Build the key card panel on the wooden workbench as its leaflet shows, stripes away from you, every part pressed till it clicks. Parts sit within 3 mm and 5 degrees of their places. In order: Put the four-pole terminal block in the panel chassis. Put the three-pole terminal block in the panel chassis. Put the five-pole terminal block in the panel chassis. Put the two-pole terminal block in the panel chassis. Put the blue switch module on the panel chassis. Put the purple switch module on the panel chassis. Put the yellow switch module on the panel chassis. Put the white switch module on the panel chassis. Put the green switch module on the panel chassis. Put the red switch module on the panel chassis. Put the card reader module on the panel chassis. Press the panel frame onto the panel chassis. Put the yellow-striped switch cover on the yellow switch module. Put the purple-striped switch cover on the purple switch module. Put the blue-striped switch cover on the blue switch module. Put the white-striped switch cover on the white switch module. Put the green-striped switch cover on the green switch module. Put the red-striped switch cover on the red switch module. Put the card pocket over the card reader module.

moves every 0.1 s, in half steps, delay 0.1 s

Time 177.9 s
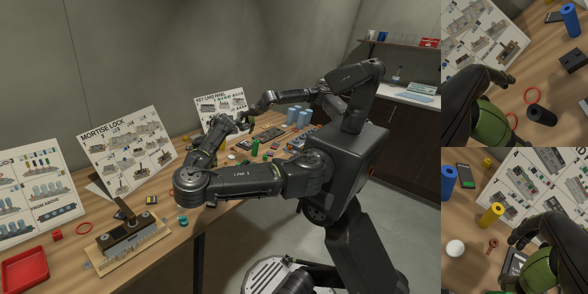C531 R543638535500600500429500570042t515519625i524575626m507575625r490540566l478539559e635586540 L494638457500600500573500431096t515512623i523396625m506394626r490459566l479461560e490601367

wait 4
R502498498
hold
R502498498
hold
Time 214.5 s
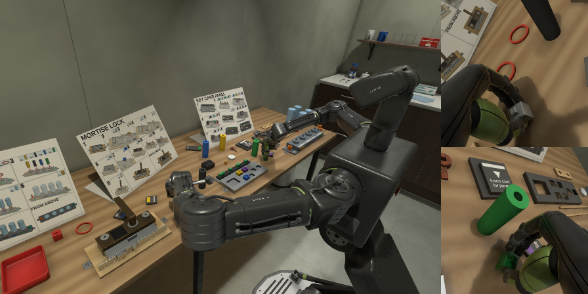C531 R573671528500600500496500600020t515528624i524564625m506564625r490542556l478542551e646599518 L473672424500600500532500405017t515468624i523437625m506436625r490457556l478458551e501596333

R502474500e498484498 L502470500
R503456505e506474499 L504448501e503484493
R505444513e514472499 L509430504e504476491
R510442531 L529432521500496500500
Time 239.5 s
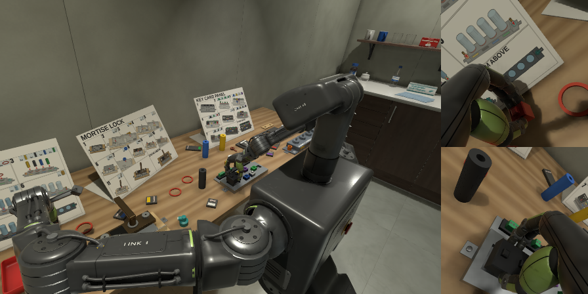C531 R527665467501600500428501570039t515520624i524574625m506574625r490542556l478542550e612590477 L376665382500600500565500424017t515469623i524437625m506437625r490458556l478458551e441599309

R502508500
R502508500
R502508500
R502510500
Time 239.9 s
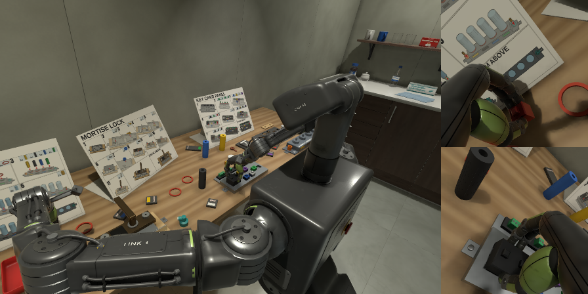C531 R527667467501600500428501570038t515520624i524574625m506574625r490542556l478542550e611591477 L376664382500600500565500424017t515469623i524437625m506437625r490458556l478458551e441599309

R502512500
R502512502
R504512501
R504516501
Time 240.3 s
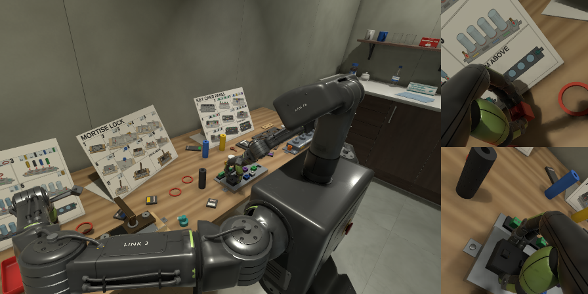C531 R526668467501600501428500570038t515520624i524573625m506573625r490542556l478542550e611592478 L376664381500600500565500424017t515469623i524437625m506437625r490458556l478458551e441600309

R504518501
R504520501i499492499m500491498r500501500
R504524501
R504524501
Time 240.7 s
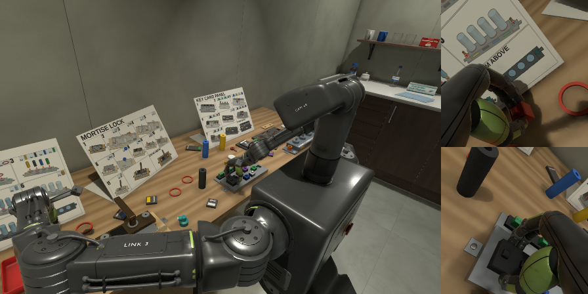C531 R526670467501600501428500570038t514519624i523573625m506573624r490543556l478542550e610593478 L376664381500600500565500424017t515469623i524437625m506437625r490458556l478458551e441600310

R504526501i499491499
R502498502500500500500
hold
hold
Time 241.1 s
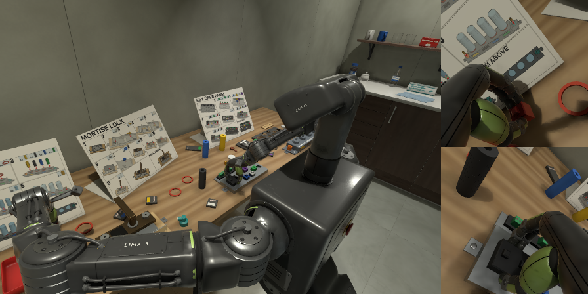C531 R526670467501600501428500570038t514519624i523573625m507573625r490543556l478542550e611593478 L376665382500600500565500424017t515469623i524437625m506437625r490458556l478458551e441600310

hold
hold
hold
R504498499498500500500
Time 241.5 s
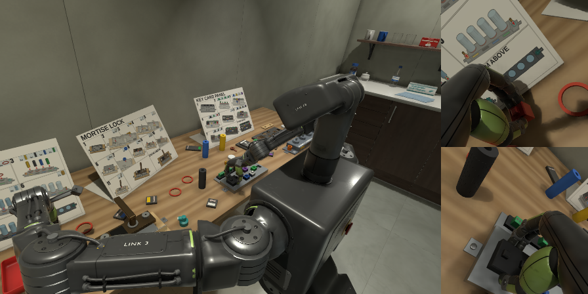C531 R526670467500600501428500570038t514519624i523573625m507573625r490543556l478542550e611593478 L376664382500600500565500424017t515469623i524437625m506437625r490458556l478458551e441600309

R504494499
hold
hold
Rt501517497i500493499m499493498 L504476497
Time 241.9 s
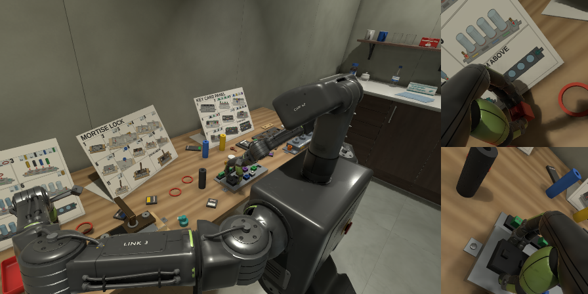C531 R526670467500600500428500570039t515520624i523573626m507573625r490543556l478542550e611593478 L376665382500600500565500424017t515469623i524437625m506437625r490458556l478458551e441599309

Rt500506499i500497499m500497499 L504450499
Rt500499500i500501500m500501500 L506426501
Rt500497500i499503500m500503500 L513410505
Rt500495500i499505500m500505500 L537414513
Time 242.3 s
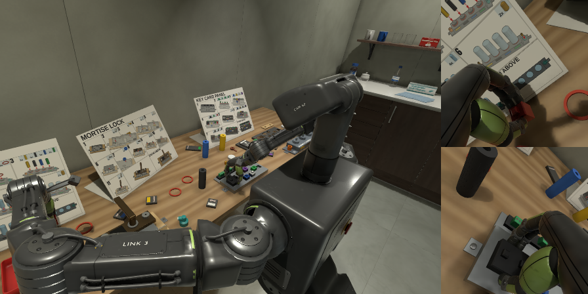C531 R526669467500600500428500570043t514517624i523575626m506575625r490543556l478542550e611593478 L377650382500600500565500424017t515469623i524437625m506437625r490458556l478458551e442595307

Rt500495500i500505500m500505500r500498503l501498502 L562428522500498500500e508460480
Rt500497500i501503500m500503500l500498505 L581452528e508468480
R502498500t501500500r500498507l500499504 L594472532498498500500
R502486500r500500504l500499506 L599488535500498498500
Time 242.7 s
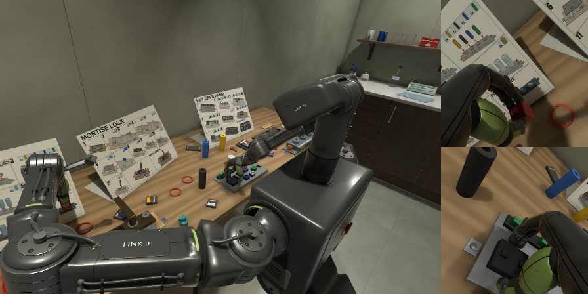C531 R527669467500600500428500570051t515513624i524580626m506580625r490541560l478540554e612593478 L394639388499600500566500425017t515469623i524437625m506437625r490458556l478458551e444588302

R502468500r500500503 L599494537500498498500
R502452500r500500502l501500504 L599500535500498498500
R502440500 L599500537500498500500
R500428500r500500502e513464493 L599504537500498500500e497484523
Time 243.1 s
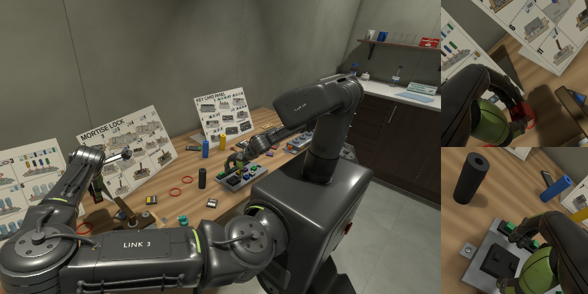C531 R527660467500600500428500570050t515514624i524580626m506580625r490541564l479539559e614589477 L415639396499600500567500426017t515469623i524437625m506437625r490458556l478458551e444587303

R500420500r500500502e513460491 L599506535500496498500
R500420500 L599508535
R502430500r500499501 L597510535500498500500
R502446500 L597510535500498500500
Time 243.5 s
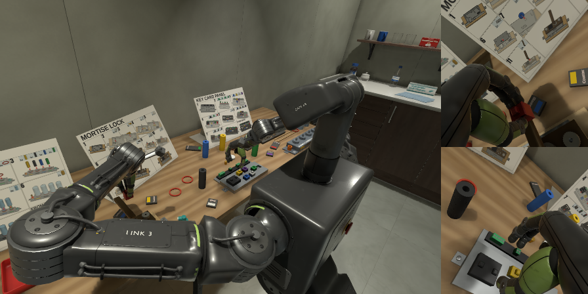C531 R527643467500600500428500570050t515514624i524580626m506580625r490541566l479539560e617582475 L437641404499600500569500428017t515469623i524437625m506437625r490458556l478458551e443584311

R502462500 L597512535500498498500e497486564
R500480498 L597512535500498498500e500484571
L599510533e504488579
L599512533500498500500e507492586
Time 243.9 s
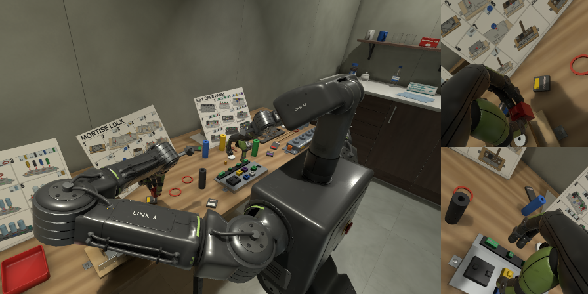C531 R527638467501600500428500570050t515514624i524580626m506580625r490540566l479539560e618581474 L458644412500600500570500429017t515469623i524437625m506437625r490458556l478458551e443581326

L595514534500496500500e512494591
R502498498 L588518531e518500590
L575520526e520504580
L548526515
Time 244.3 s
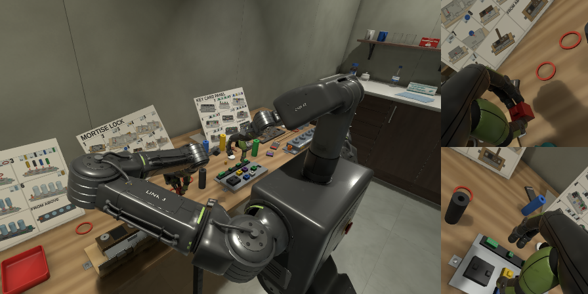C531 R527638467500600500428500570050t515514624i524580626m506580625r490540566l479539560e618581474 L477648420500600500571500430017t515469623i524437625m506437625r490458556l478458551e447581346

L522528506
L506518499
L502504498
L500498498502498500500
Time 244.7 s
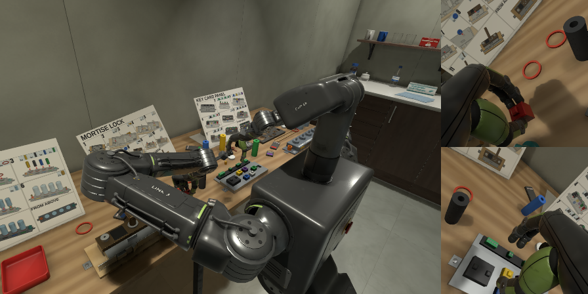C531 R527638467500600500428500570050t515514624i524580626m506580625r490540566l479539560e618580474 L480652421500600500571500430017t515469623i524437625m506437625r490458556l478458551e447583349

hold
L501498496500500500500
hold
L500498498
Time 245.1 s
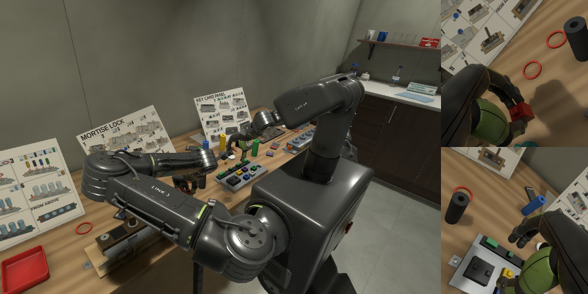C531 R527638467500600500428500570050t515514624i524580626m506580625r490540566l479539560e618581474 L480652421500600500572500430017t515469623i524437625m506437625r490458556l478458551e447583349

hold
Lt503482494m499510495r499499500
R499498496
hold
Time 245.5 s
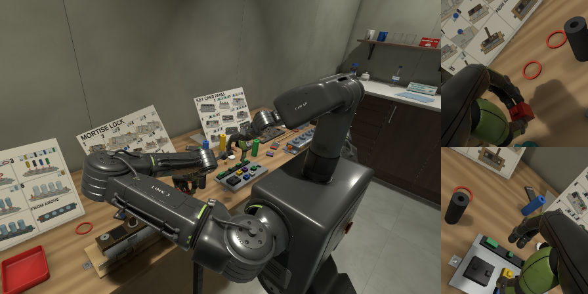C531 R527638467500600500428500570050t515514624i524580626m506580625r490540566l479539560e618580474 L480652421500600500572500430017t516469623i524437625m506438624r490457556l478458551e447583350

hold
Lt501482494m500508496
B500498500
B500492500
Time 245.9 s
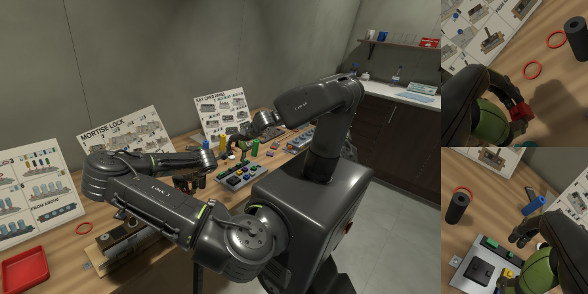C531 R527638467500600500428500570050t515514624i524580626m506580625r490540566l479539560e618580474 L480652421500600500572500430017t516469623i524437625m506438624r490457556l478458551e447583350

B500483500
B500474500
B499467500
B499459500
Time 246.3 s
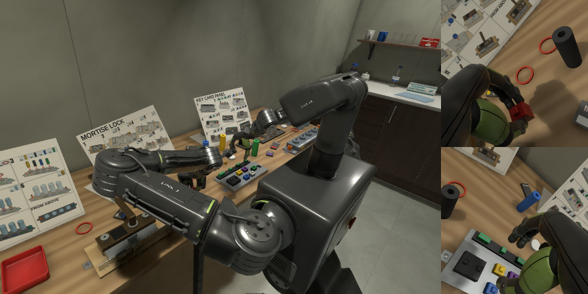C531 R534638475501600500428500570050t515514624i524580626m506580625r490540566l479539560e625581482 L488652428500600500572500430017t516469623i524437625m506437624r490457556l478458551e455583357

B499453500
B500448500
B500444500
B499442501
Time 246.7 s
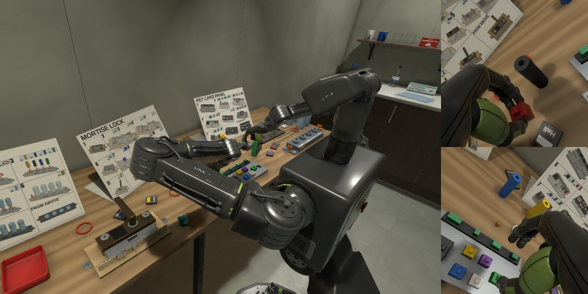C531 R550638491501600500428500570050t515514624i524580626m506580625r490540566l479539560e641580498 L504652444500600500572500430017t516469623i524437625m506437624r490457556l478458551e471583373

R502498500 B499440501
B499440500
B499441500
B500445500
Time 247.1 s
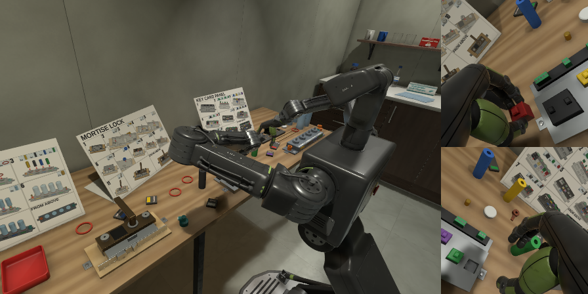C531 R569638510500600500428500570050t515514624i524580626m506580625r490540566l479539560e660580516 L523652463500600500572500430017t516469623i524437625m506437624r490457556l478458551e490583392

B500448500
B499453500
B499459501
B500466501
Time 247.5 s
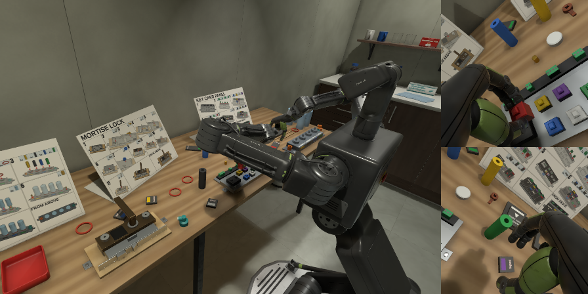C531 R584638525500600500428500569050t515514624i524580626m506580625r490540566l479539560e674580531 L538652478500600500572500430017t516469623i524437625m506437624r490457556l478458551e505583406

B500474500
L497498496 B500483500
Lt500482494m500508497 B500491500
hold
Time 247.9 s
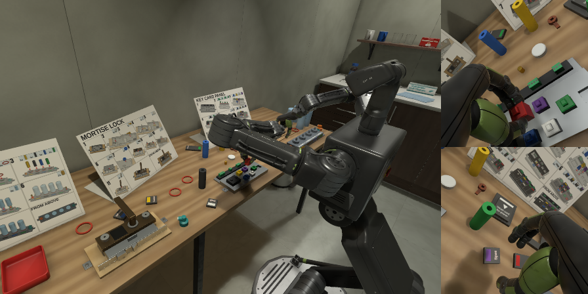C531 R590638530500600500428500569050t515514624i524580626m506580625r490540566l479539560e680580538 L543652484500600500572500431017t515469623i524437625m506437624r490457556l478458551e510583412

hold
hold
hold
R506498501 L505498503
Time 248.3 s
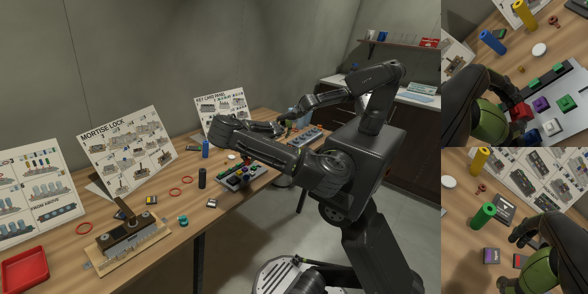C531 R589638530500600500428500569050t515514624i524580626m506580625r490540566l479539560e680580537 L543652483500600500572500430017t514469623i524438625m507437624r490457556l478458551e510583412

R517498503 L512498510
R534498505 L523496522
R556498513 L539496539
R573498518 L551496551
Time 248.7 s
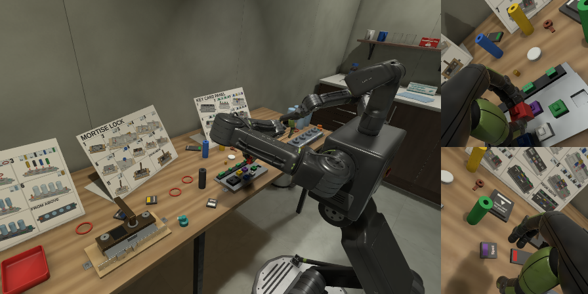C531 R597638532500600500428500569050t515514624i524580626m506580625r490540566l479539560e689584535 L548652489500600500572500431017t514469623i524438625m507437624r490457556l478458551e513584419

R573498518 L559502558t502482494e544504577
R564498516500500502500 L557510558e548506574
R549498510 L539530541
R534498505 L520546520
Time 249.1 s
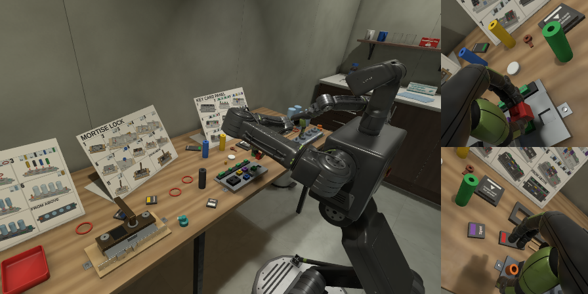C531 R611638536499600500428499570050t515514624i524580626m506580625r490540566l479539560e706594528 L560656501500600499572500431017t515469623i524438625m507437624r490457556l478458551e522586434

R514496499500500498500 L505544505
L500532498
L500514498
L502502498
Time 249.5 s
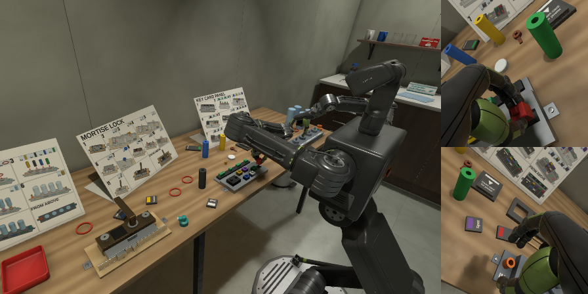C531 R613638536500600500428500570050t515514624i524580626m506580625r490540566l479539560e708595526 L560663502500600500572500431017t515469623i524438625m507437624r490457556l478458551e523591436

hold
R502498498
hold
Lt503482494
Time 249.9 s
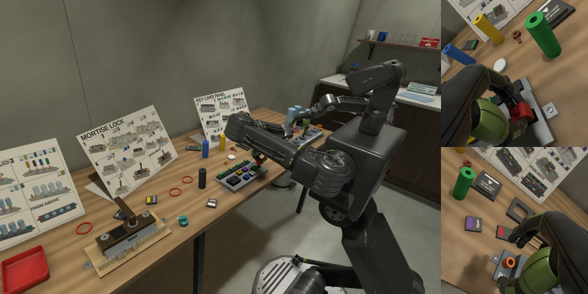C531 R613638537500600500428500570050t515514624i524580626m506580625r490540566l479539560e708595526 L561663502500600500572500431017t515469623i524438625m507437624r490457556l478458551e523591436

L497498496
L497498495
hold
L499498496
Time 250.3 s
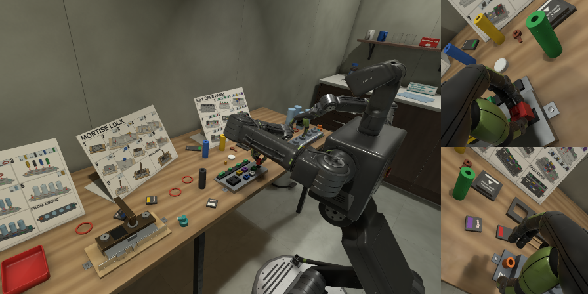C531 R613638536500600500428500570050t515514624i524580626m506580625r490540566l479539560e708595526 L560663501500600500572500431017t515469623i524437625m507437624r490457556l478458551e523591436

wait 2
L500500498
L500504498
L501506496502498498500
L501508496
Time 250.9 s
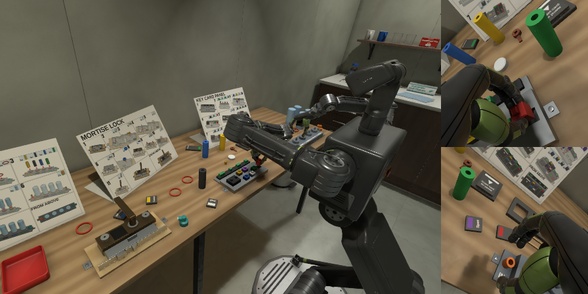C531 R613638537500600500428500570050t515514624i524580626m506580625r490540566l479539560e708595526 L560664501500600500572500431017t515469623i524437625m507437624r490457556l478458551e523592436

L500508498502500500500
L500508498
L502508498
L502510498
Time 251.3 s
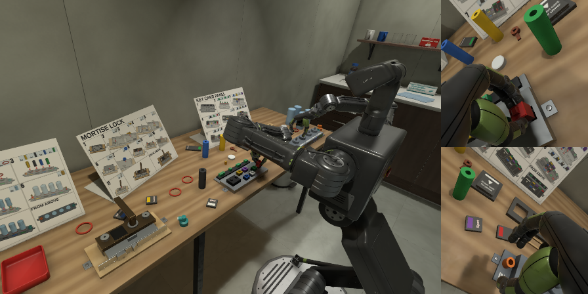C531 R613638536500600500428500570050t515514624i524580626m506580625r490540566l479539560e708595526 L560667501501600501572500431017t515469623i524437625m507437624r490457556l478458551e523594436

L500510498e503500504
L500508498
L499508496
L499512496
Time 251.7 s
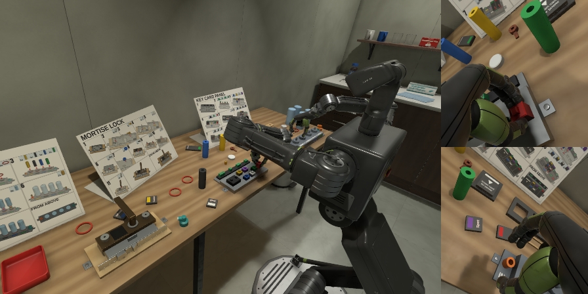C531 R613638536500600500428500570050t515514624i524580626m506580625r490540566l479539560e708595526 L560668501500600501572501431017t515469623i524437625m507437624r490457556l478458551e523594436

L499514496502500498500
L499516496504500497500
L499518494
L499522494502500498500
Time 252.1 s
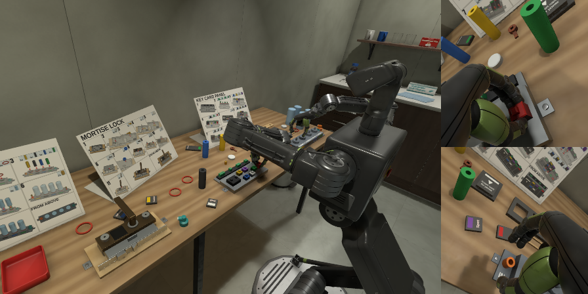C531 R613638536500600500428500570050t515514624i524580626m506580625r490540566l479539560e708595526 L560669501501600504572502431017t515469623i524438625m507438624r490457556l478458551e523596436

L497524495501500496500
L497524496501500496500
L499526494
L499530494500498498500
